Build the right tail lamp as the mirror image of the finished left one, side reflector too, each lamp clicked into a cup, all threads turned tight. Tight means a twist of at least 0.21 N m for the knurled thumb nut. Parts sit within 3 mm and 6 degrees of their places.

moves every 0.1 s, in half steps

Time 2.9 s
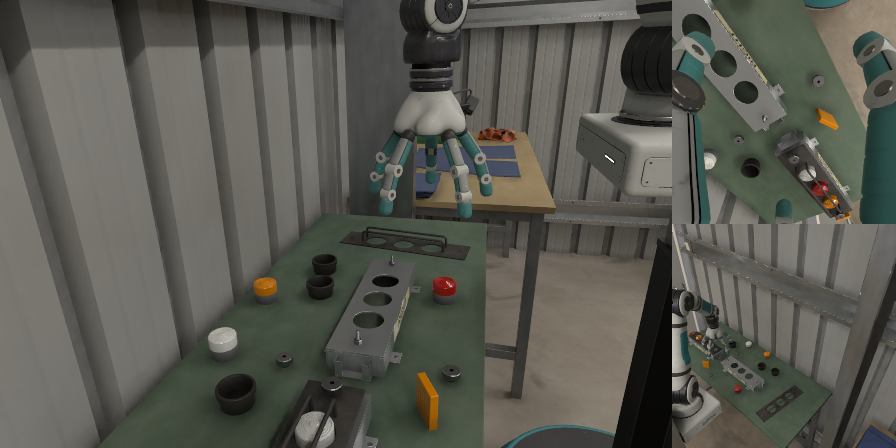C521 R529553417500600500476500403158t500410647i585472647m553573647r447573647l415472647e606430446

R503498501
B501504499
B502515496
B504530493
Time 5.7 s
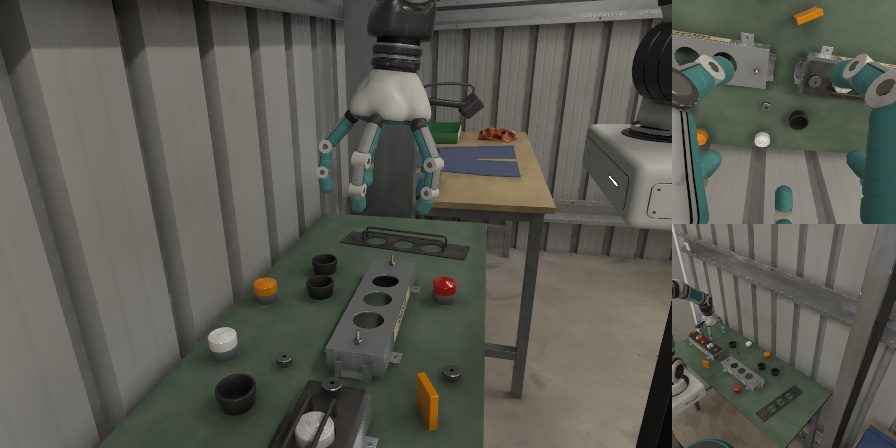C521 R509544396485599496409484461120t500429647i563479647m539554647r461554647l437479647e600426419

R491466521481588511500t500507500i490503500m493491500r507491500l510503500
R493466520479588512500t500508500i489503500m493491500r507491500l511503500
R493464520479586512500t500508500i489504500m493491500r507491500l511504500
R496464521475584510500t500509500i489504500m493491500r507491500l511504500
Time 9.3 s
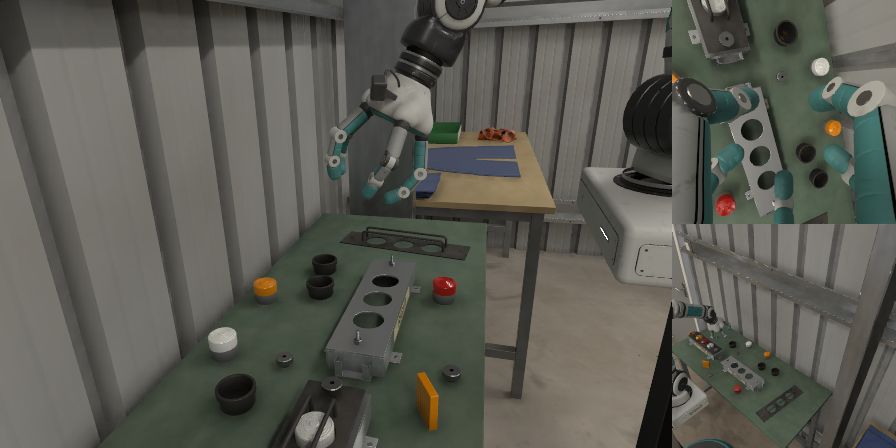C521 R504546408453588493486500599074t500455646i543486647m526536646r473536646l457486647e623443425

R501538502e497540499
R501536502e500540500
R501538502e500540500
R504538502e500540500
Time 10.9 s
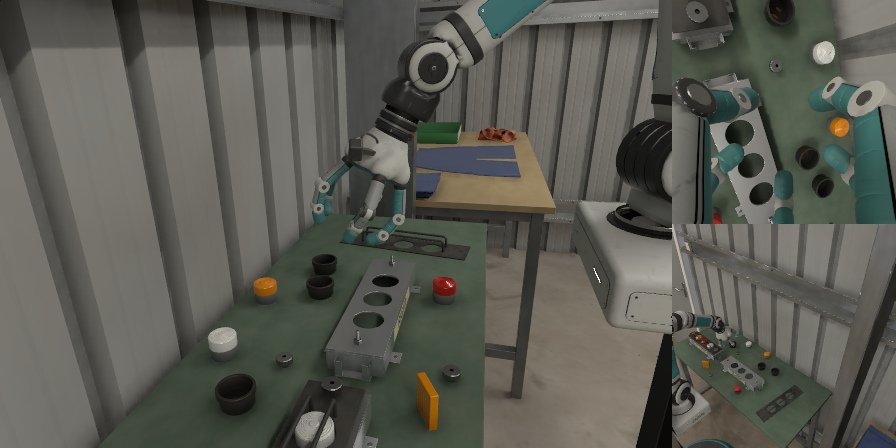C521 R497565418453588497489498599074t500455646i543486647m526536646r473536646l457486647e616459425

R440550583506508503500
R434556586506508503500
R436558585505510504500
R440560583505510504500
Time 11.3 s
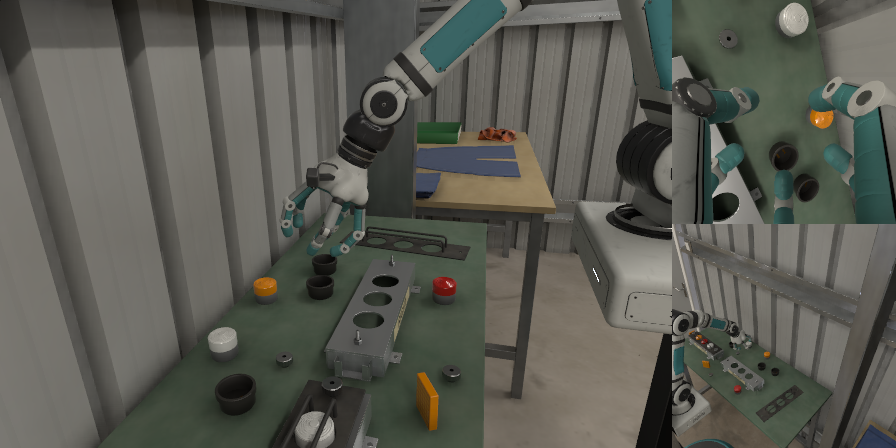C521 R482578436451587504496494600074t500455646i543486647m526536646r474536646l457486647e598463427

R442562580505508504500
R446560575505506504500
R451558567505506504500
R457556562505506504500
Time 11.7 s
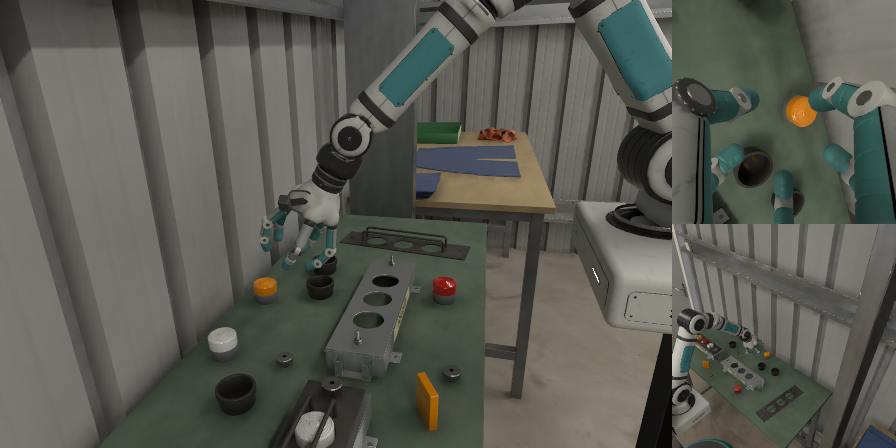C521 R470591452450586509501491600074t500455646i543486647m526536646r474536646l457486647e580471433

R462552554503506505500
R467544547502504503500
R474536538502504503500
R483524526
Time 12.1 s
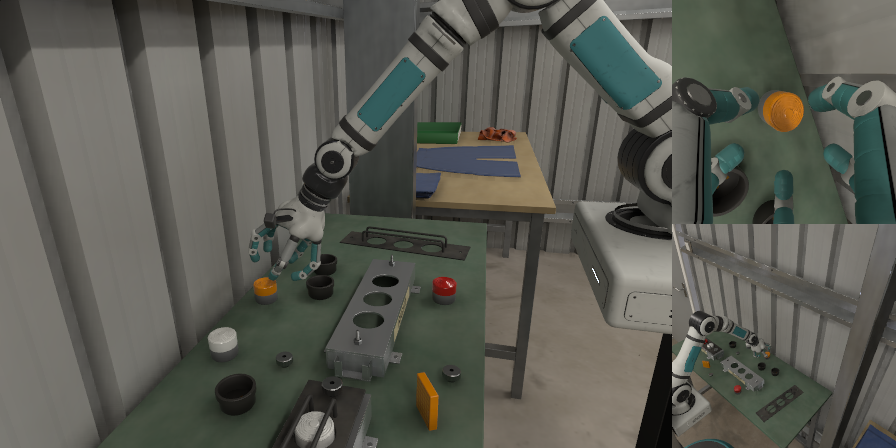C521 R463601461448585511505489599074t500455646i543486647m526536646r474536646l457486647e570479437

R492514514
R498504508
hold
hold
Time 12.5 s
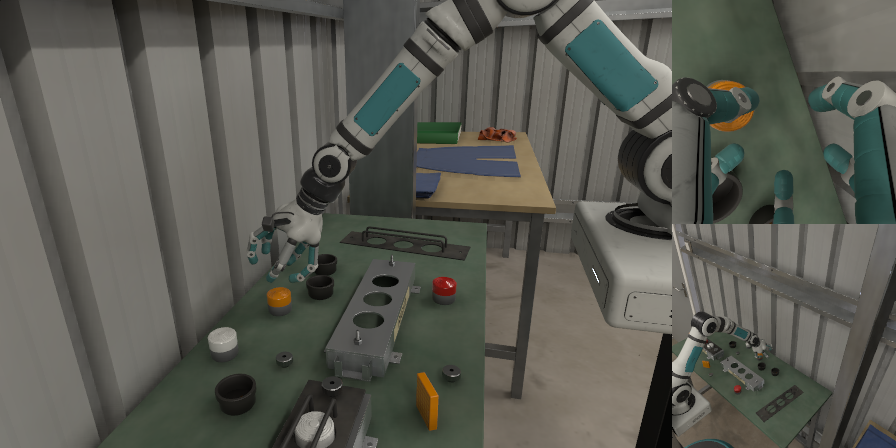C521 R462602463448585512505489599074t500455646i543486647m526536646r474536646l457486647e568480438

hold
R502500499500500496500t500503500i497501500m498498500r502498500l503501500
R500502496497500488500t500501500i498501500m499499500r501499500l502501500
R498506489496498477500t500506499i491503498m495493498r505493498l509503498
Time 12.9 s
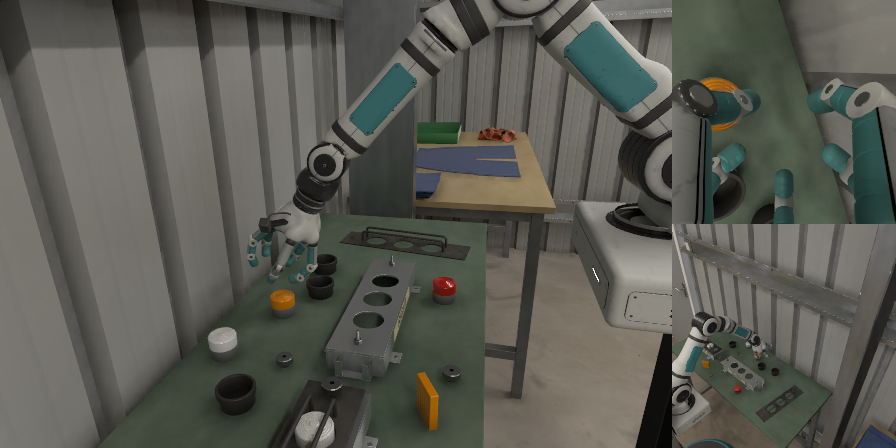C521 R462603462454588511504490599071t500457646i541487647m525535646r475535646l459487647e567481438

R496508486494498469500t500502500i498501500m499498500r501498500l502501500
R497512483491498461500t500503499i496501499m498497499r502497499l504501499
R496516481490496455500t500508498i489504497m493491497r507491497l511504497
R497520483490496459500t500501500i499500500m500499500r500499500l501500500
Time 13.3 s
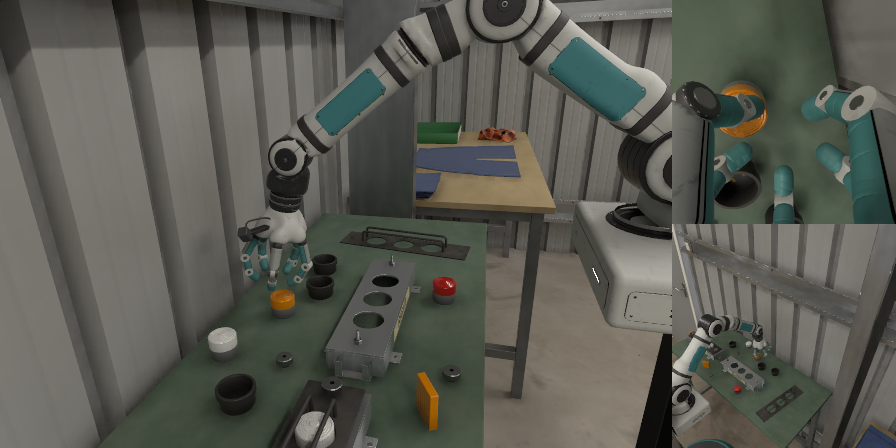C521 R461607457482598504499496600055t500463645i532490645m520528644r480528644l468490645e559489438

R499522487492498466500t500498501i504499501m502503501r498503501l496499501
R502522492495500475500m504505502r496505502l493498502
R502522496497500483500t500498501
R502518499
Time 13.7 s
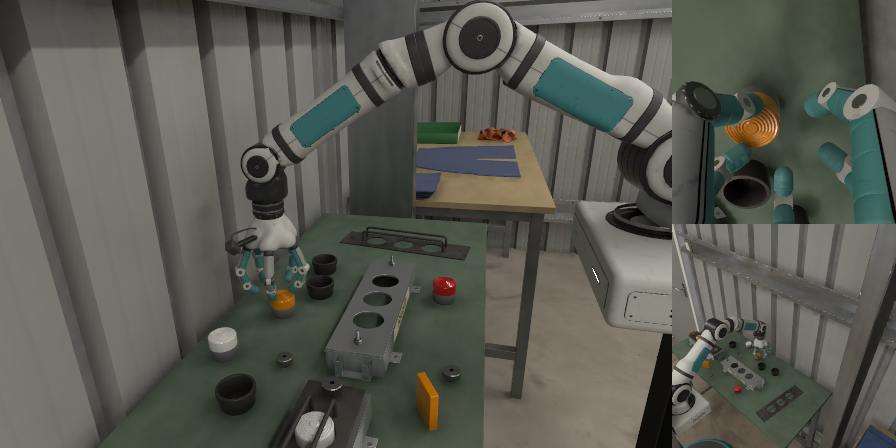C521 R461611456499600501498499600064t500460646i538488646m524532646r476532646l464489645e551500439

R503520501498500497500t500501501i499500501m500500501r500500501l499499502
Rt500504501i496501501m498497501r502497501l502500502
Ri496501500r503497500
Rt500505500i495502500m497496500r503496500l503499501
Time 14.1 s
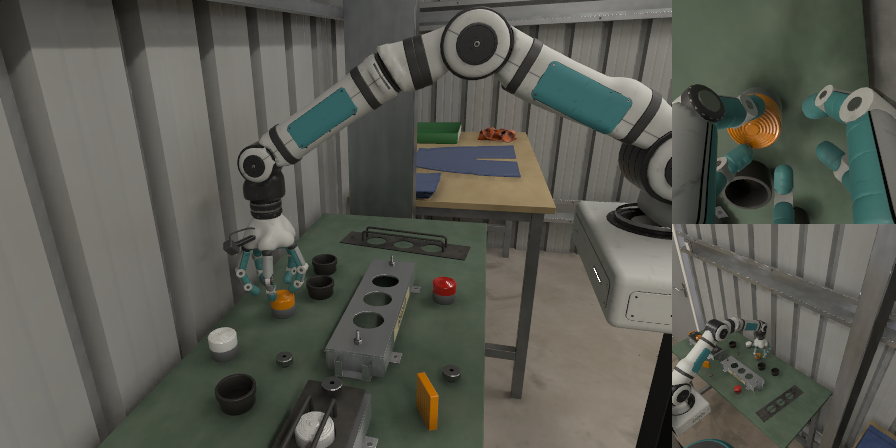C521 R461611455501600498498502600059t500462647i535489647m522530647r478530647l464491646e550502440

R504520502t500506500i495502500m496495500r503496500l504499501
Ri495502500m496495500r503496500
Rt500506500i495502500m496495500r503496500
Rt500507500i495502500m496495500r503496500
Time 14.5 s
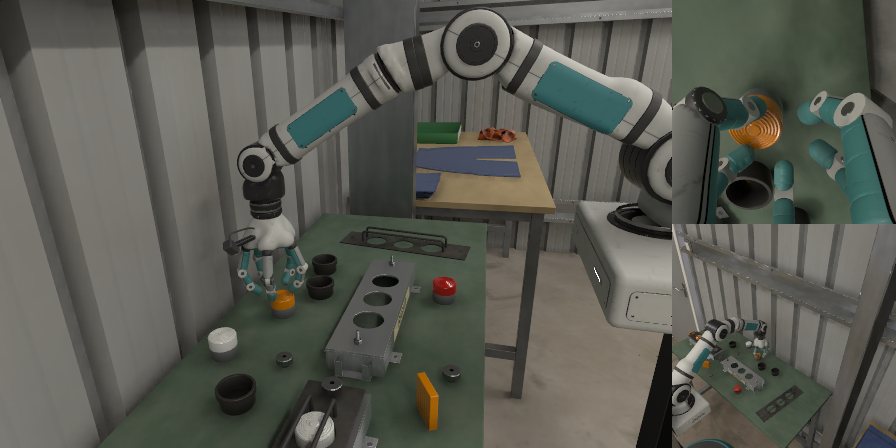C521 R461611455501600498498502600049t500464648i529491647m518525647r481526647l464492646e550502440

Rt500507499i495501500m496495500r503496500l505498501
Rt500508499i494501500m496495500r503496500
Rt500508499i494501500m496495500r503495500
Ri494502500m496495500r503495500l506498501
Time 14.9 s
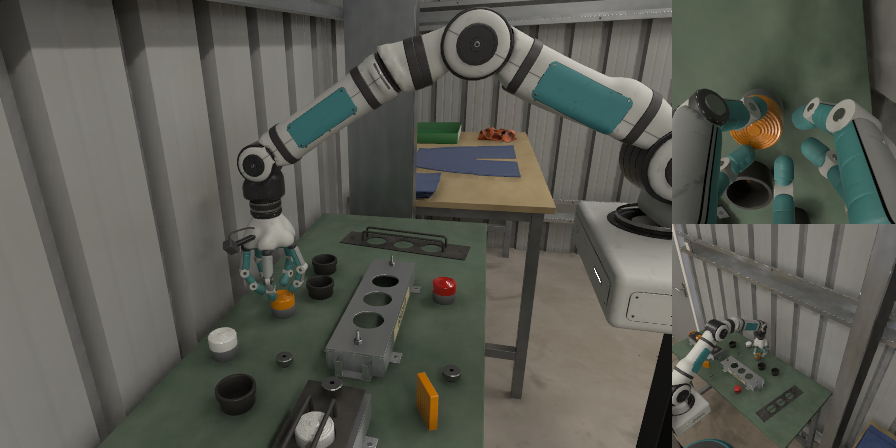C521 R461610455501600498498502600040t500465648i523492647m513519647r485521647l465493647e550502440

Rt500509499i494502500m496495500r503495500l506498500
Ri494502500m496494500r504495500l507498500
Rt500510498i494502499m496494499r504495499
Rt500511498i494502499m496494499r504495499
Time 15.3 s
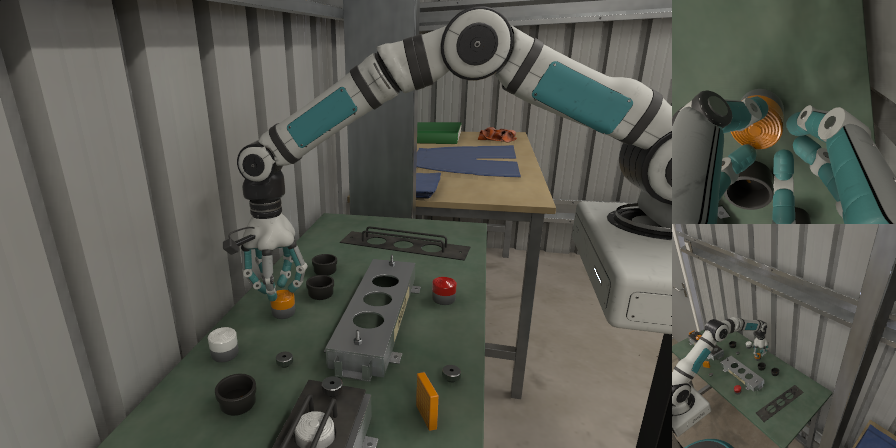C521 R461610455501600498498502600030t500465649i516494647m509512647r489515647l465493647e550502440

Ri494502500m496495500r503496500l508498500
Rm497495500r503496500
Rt500512497i495502500m497495499r503496500
Ri494502499m496493501r503496499l509498499
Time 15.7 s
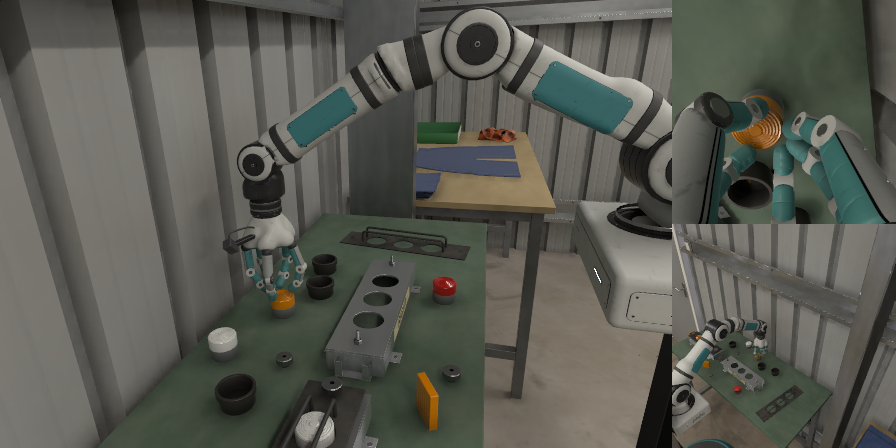C521 R461610455501600498498502600022t500466649i511496648m506508648r492511647l465494648e550502440

Ri494503499m496494501r504496500
Rt500512497i492504501r504496499
Rr504495499
Rr506494501
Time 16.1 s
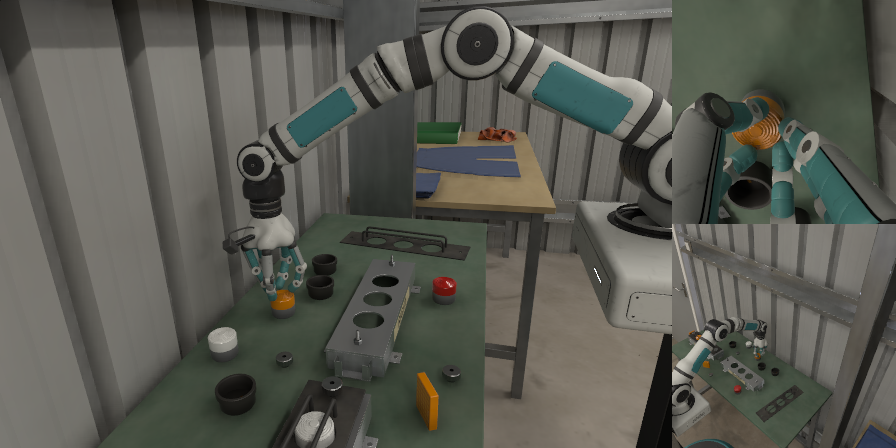C521 R461610455501600498498502600020t500466649i508495651m505507651r492508648l465494648e550502440

Rt500513497r506494501
Rl510497499
Rr504498496l505496499
Rt500514497
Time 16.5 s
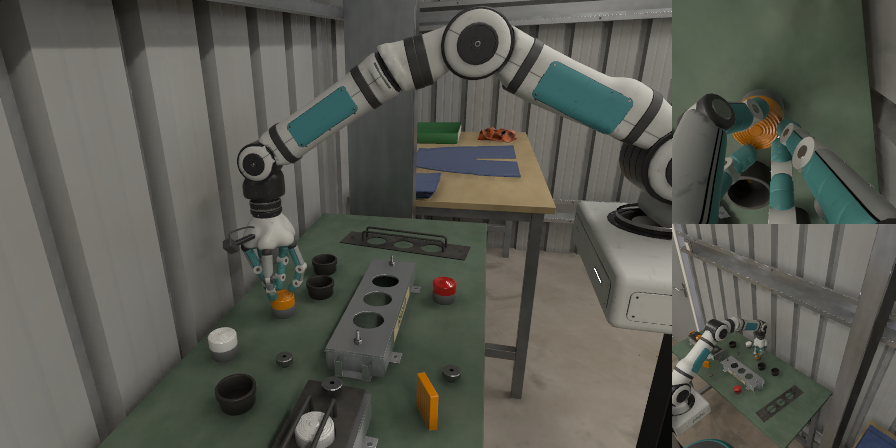C521 R461610455501600497498503600019t500467650i506495651m505507651r493507651l466494647e550502440

hold
Rt500514497
Rt500513497l502496500
Rt500513497l501496500
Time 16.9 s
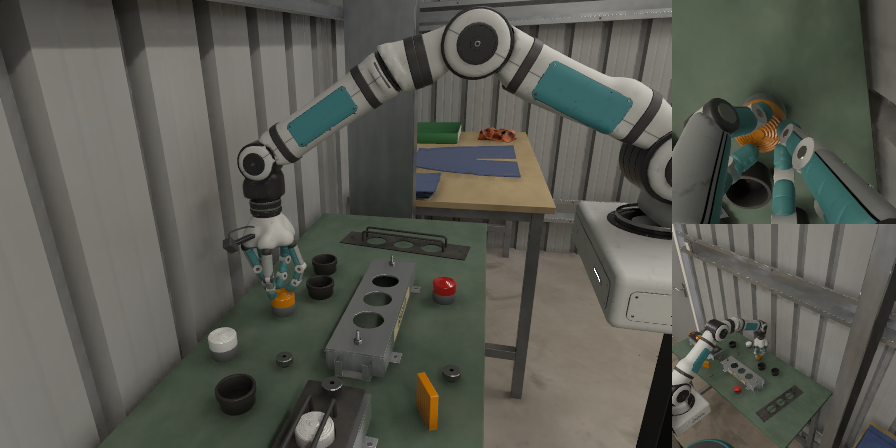C521 R461610455500600498498502600019t500471650i506495650m505508651r492511651l468494646e550502440

Rt500513497
Rt500513497
Rt500514497
Rt500514496
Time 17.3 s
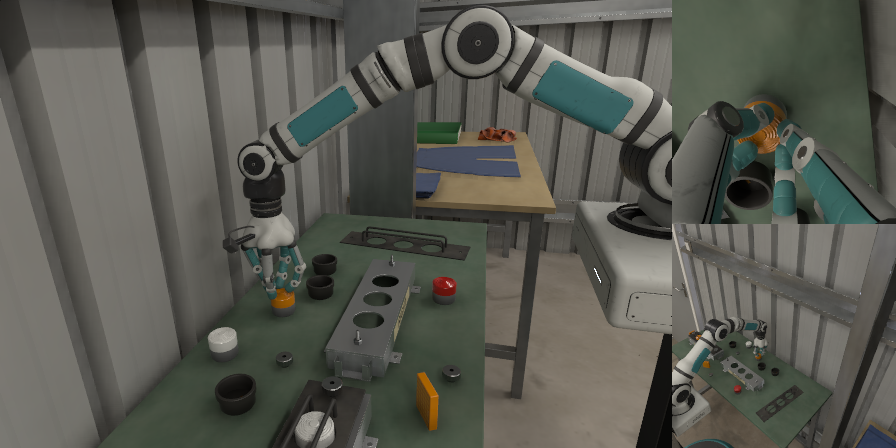C521 R461610455500600497498503600018t500473651i506495650m504508651r492513651l469490646e550502440

Rt500515496
Rt500515496
hold
Rt500514497
Rt500514496l499500500
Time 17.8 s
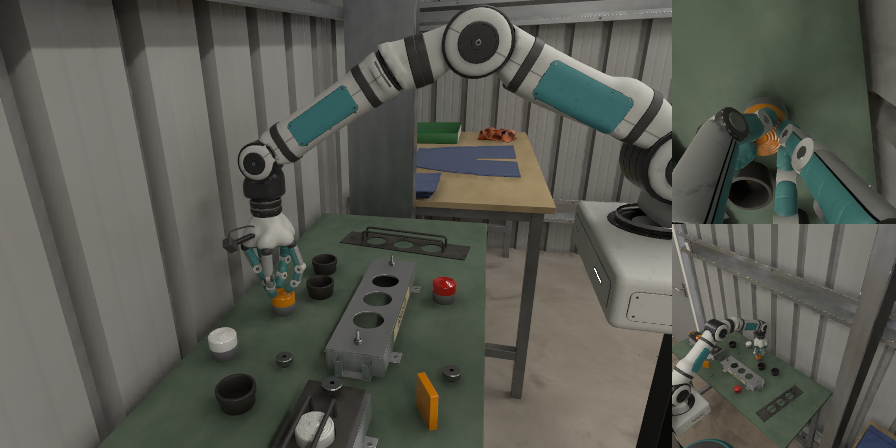C521 R461610454500600497498503600016t500478651i505495650m503507651r492516652l469490646e550501440

Rt500514496
Rt500515495
hold
Rt500515496i498504499
Rt500515496
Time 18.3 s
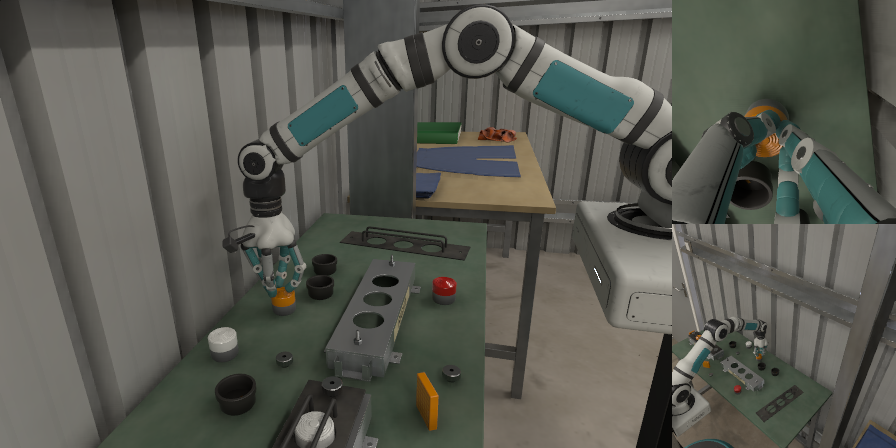C521 R461610454500600497498503600015t500481651i505495650m503507651r493518652l468490646e550501440

Rr504486495
Rt500517491i488507493m493487493r510477491l509503497
Rt500522487i480510487m487480487r516469485l517505493
R507528508506500499500t500525485i473511482m484474482r519464480l521507491
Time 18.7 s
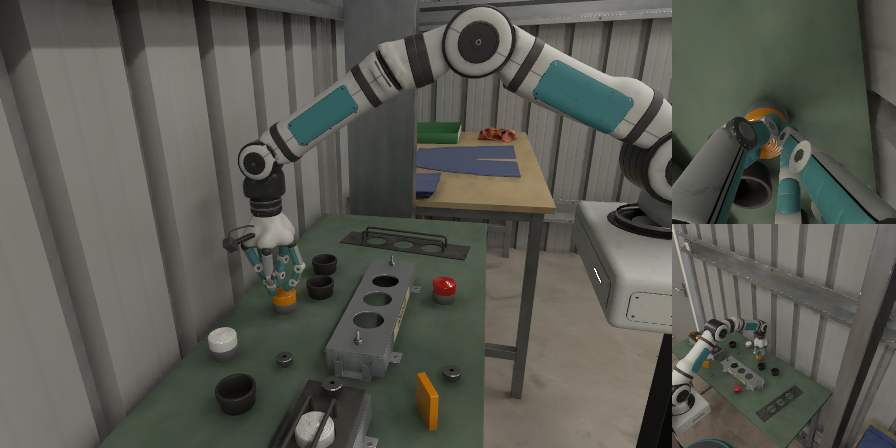C521 R461610455499600498498502600009t500485650i502495649m501505650r495516653l476492644e550501440

Ri476512483r518465479
Rl507502497
Rr518466479l501500500
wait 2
R507514505t500521487i480510486m487479485r517470481l501500500
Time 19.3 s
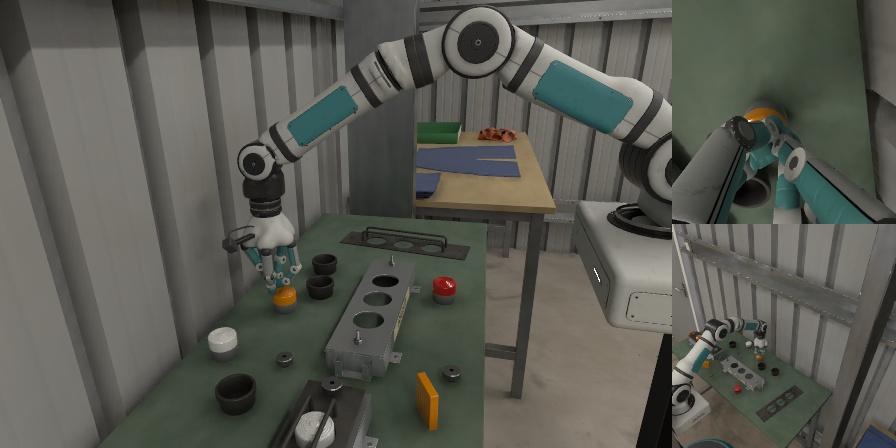C521 R461610455500600499498501600007t500485650i500495648m501504649r496515653l488496639e550501439

R507500505t500515492i491506493m494489492r511479488l502500504
R506496503t500504496i507501498m504503497r501493493l499500507
R505494501t500498497i515499499m511511499r495501495l496499507
R504490500t500495497i517498498m512512498r494502494l492498504
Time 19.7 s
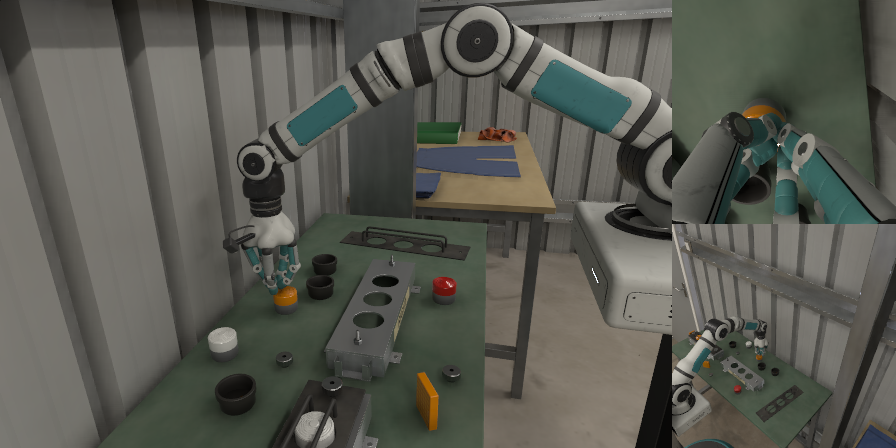C521 R461609456501600500498500600011t500483649i504495647m503507648r493514651l486496645e551501439

R503486501t500493498i520497499m511513498r493506496l491497501
R503484501t500490499i517497500m509512499r493509498l489496500
R503482501t500489500i515497501m508511500r492510500l489496500
R503482501t500489500i513496501m508510500r492510500l488496500
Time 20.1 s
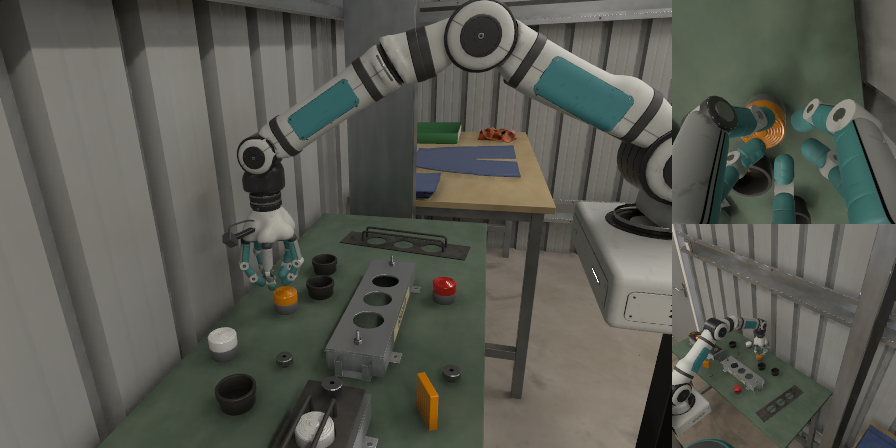C521 R461606456500600500498500600037t500473646i525492646m515521646r485521646l475492646e552499439

R503482501t500489500i512496500m507510500r493510500l488496500
R504482502t500491500i510497500m506509500r494508500l490497500
R504480502t500494500
R503482501r498503500
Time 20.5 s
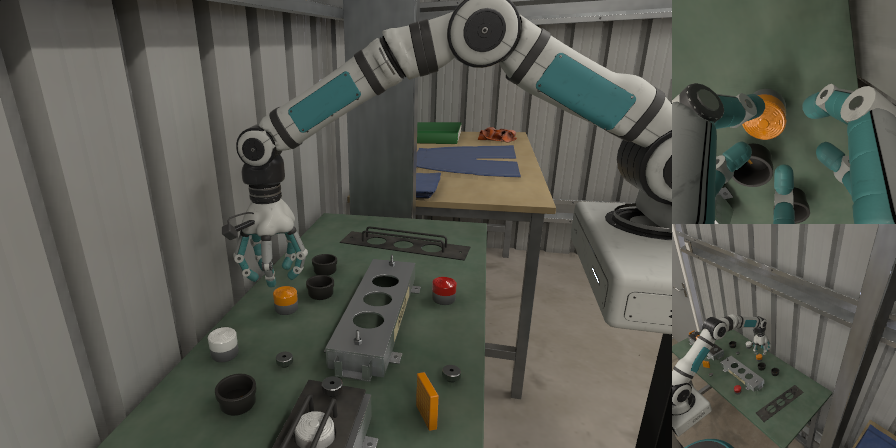C521 R461602456500600500498500600062t500461647i537488647m523532646r477531647l463488646e553497439

R503482501
R503484501
R501486502
R501488502
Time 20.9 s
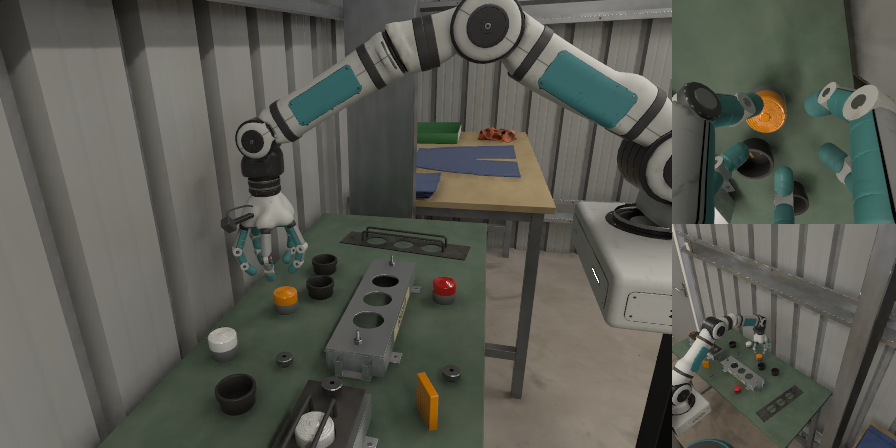C521 R461599456500600500498500600064t500460647i538488647m523533646r477532647l462488646e554496438

R503492501
hold
hold
hold
R507504500
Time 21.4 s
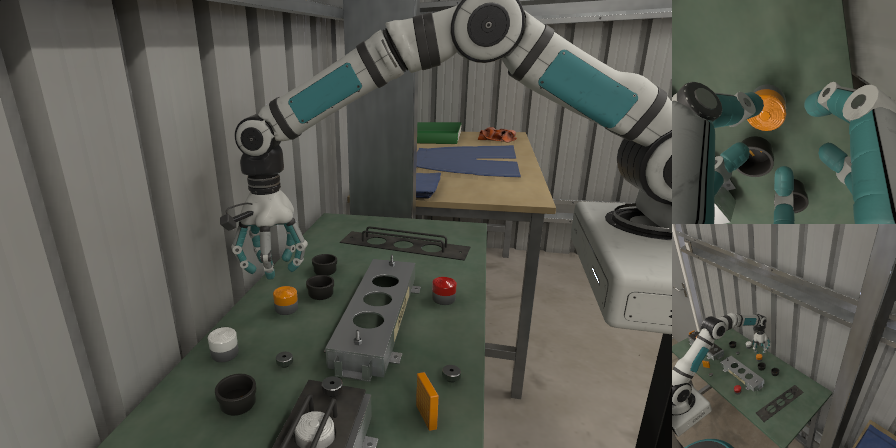C521 R461599455500600500498500600064t500460647i538488647m523533646r477533647l462488646e554496438

R511512498
R516524495500498500500
R519534493
R521540492
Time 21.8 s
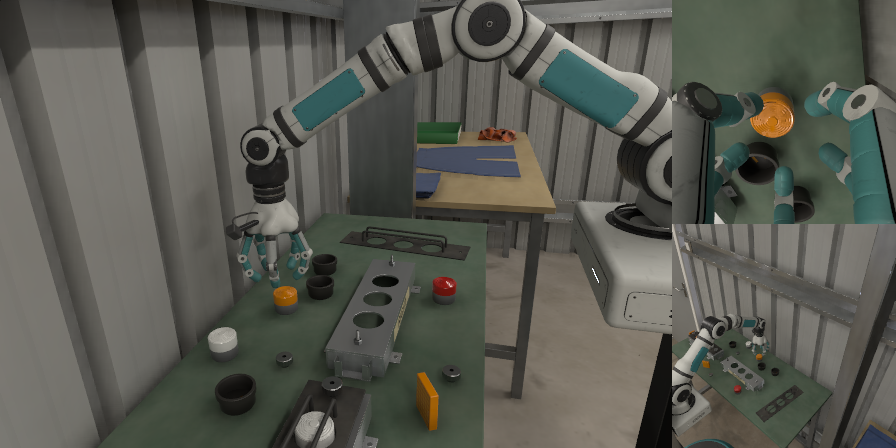C521 R464604454500600500497500600065t500460647i538488647m523533646r477533647l462488646e554495438

R518540494
R512534497
R507526500
R504516502
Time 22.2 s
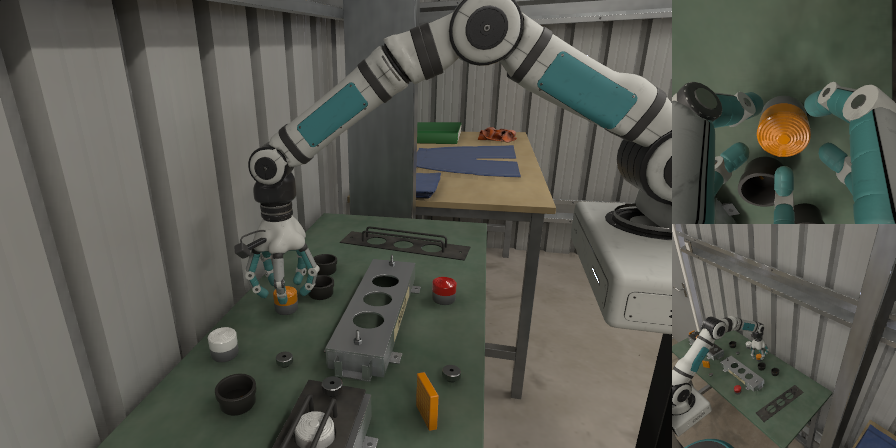C521 R466612453500600500497500600065t500460647i538488647m523533646r477533647l462488646e553497438

R503508501498498501500
R503502501
hold
hold
Rt500504500i496501500m499497500r502497500l503501500
